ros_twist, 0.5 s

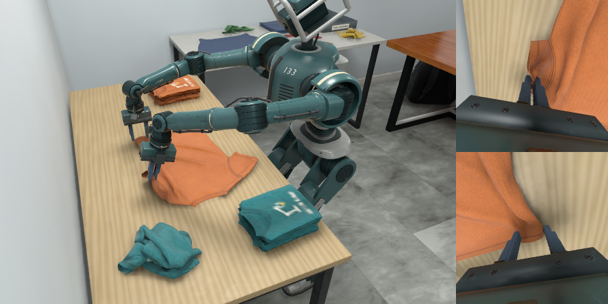R 609 -260 823, 1 0 -100, 100 1 1, 48. L 618 59 854, 30 0 -95, -95 1 -30, 6. Base. Camera 723 1042 1619, -30 -76 -57, -93 36 0

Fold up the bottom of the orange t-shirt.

right_twist: {linear: {x: -0.002, y: -0.001, z: 0.046}, angular: {x: 0.00, y: -0.10, z: 0.00}}
right_gripper: {position: 0.060}
left_twist: {linear: {x: 0.000, y: 0.000, z: 0.000}, angular: {x: 0.00, y: 0.00, z: 0.00}}
left_gripper: {position: 0.007}
cmd_vel: {linear: {x: 0.000, y: 0.000}, angular: {z: 0.000}}
